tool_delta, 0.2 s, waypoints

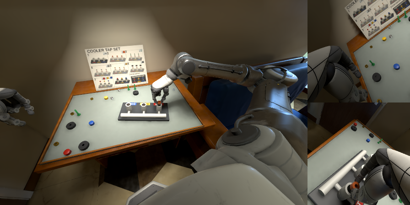R 30 398 417, 0 100 0, -97 0 -24, 6, tips 16 34 134, 18 64 135, 7 49 68, -11 46 61. L -439 281 215, 0 100 0, 24 0 -97, 17, tips 15 -27 134, 17 -75 136, 7 -47 80, -11 -44 71. Base. Camera 507, 0 70 71, 100 0 0

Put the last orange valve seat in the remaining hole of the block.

R501502512500500500494t501511497i501489496m500500500r500500500 L500500500499501500501t500501500i500500500m500500500r500500500 B500499500
